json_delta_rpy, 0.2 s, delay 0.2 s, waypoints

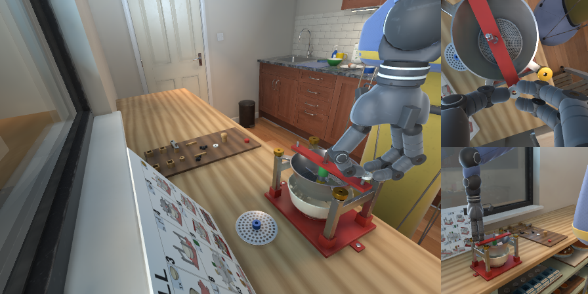R 622 126 186, 1 0 -100, -83 55 0, 8, tips 0 -18 159, 15 12 160, -15 12 160. Base. Camera 1030 261 455, -44 -75 -49, -84 54 -6

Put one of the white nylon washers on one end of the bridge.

{"arm": {"position": {"x": -0.4, "y": -0.6, "z": -2.7}, "rotation": {"roll": -0.1, "pitch": 0.1, "yaw": 0.0}, "grip": 0.00, "thumb": {"thumb_x": 0.0, "thumb_y": 5.3, "thumb_z": -2.7}, "index": {"index_x": 0.0, "index_y": -5.0, "index_z": -2.8}, "middle": {"middle_x": 0.0, "middle_y": -4.1, "middle_z": -2.1}}, "base": {"forward": -0.6, "left": -0.3, "turn_left": 0.0}}
